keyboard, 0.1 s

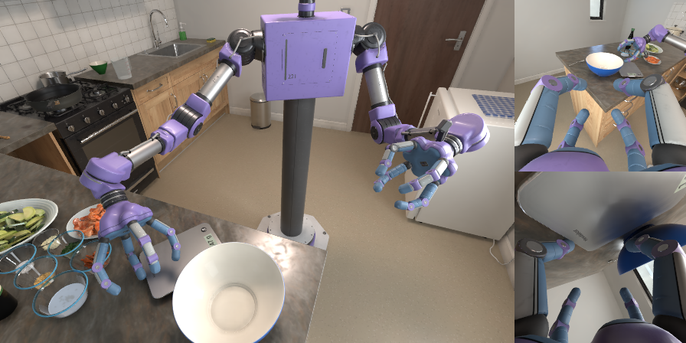R -293 586 373, 46 62 -64, 55 -76 -35, 130, tips 0 -75 179, 75 0 179, 0 75 179, -75 0 179. L 320 450 503, -84 28 -46, -50 -73 46, 74, tips 0 47 179, 46 0 179, 0 -46 179, -46 0 179. Camera 1579, -2 61 79, 100 4 0

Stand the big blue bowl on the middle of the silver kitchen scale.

R> d5 w2 q1 x1
